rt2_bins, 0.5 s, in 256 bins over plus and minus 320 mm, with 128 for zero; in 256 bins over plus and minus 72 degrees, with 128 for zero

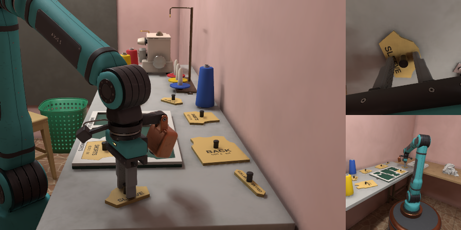R 435 -344 23, 0 0 -100, -50 87 0, 36. Camera 515 -1068 430, 2 95 -32, 100 -2 2

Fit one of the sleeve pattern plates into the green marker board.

0 128 128 128 128 128 128 255
